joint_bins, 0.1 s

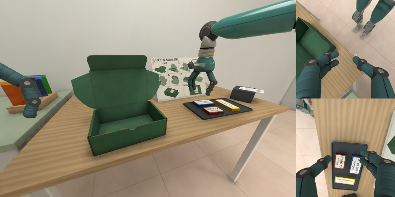R joints 73 67 -60 70 86 -89 15, 542 -413 909, -3 -3 -100, 100 6 -3, 70, tips 0 -44 145, 12 43 147, -12 43 147. L joints 64 59 -40 113 95 -92 11, 403 149 964, -9 -32 -94, -63 75 -19, 34, tips 0 26 145, 12 -25 147, -12 -24 147. Torso joints 475. Base. Head -19 24. Camera 195 -30 1062, 87 -30 -40, -33 -95 0

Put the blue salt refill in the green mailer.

128 125 128 116 127 130 133 142 128 128 128 128 128 128 128 128 128 128 128 128 128 128 128 128 69 128 128 128 128 128 128 128 128 128 128 128 128 128 128 128
